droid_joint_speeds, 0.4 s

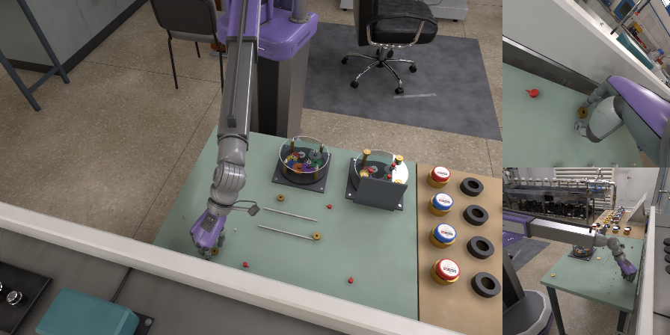R joints -29 80 324 -26 -51 45, 855 393 15, 0 0 -100, 100 -8 0, 14, tips 15 24 122, 15 70 123, 6 36 87, -8 31 79, -18 32 70. Torso joints 706. Base. Camera 1114 718 852, -52 -37 -77, -54 84 -4

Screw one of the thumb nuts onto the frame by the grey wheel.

[0.00, 0.00, 0.000, 0.00, 0.00, 0.00, 0.95, 0.000, 0.017, 0.000, 0.003, -0.019, -0.003, 0.000, 0.000, 0.000, 0.000, 0.000, 0.000, 0.000, 0.000, 0.000, 0.000, 0.000, 0.000, 0.000]
